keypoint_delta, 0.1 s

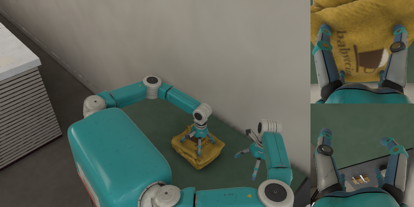R 419 927 652, 1 100 0, 92 -1 -39, 126, tips 0 -83 118, 60 0 123, 0 59 123, -82 0 118. L 212 1050 867, 0 100 -1, -100 0 7, 126, tips 0 83 118, 83 0 117, 0 -84 118, -83 0 118. Base. Camera 1929, -1 67 74, 100 1 0

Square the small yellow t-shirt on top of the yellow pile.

R500500500t500501501i500500500m500500500r500500500 L500501504501501501501501499t500499500i500500500m500501500r500500500 B500500500
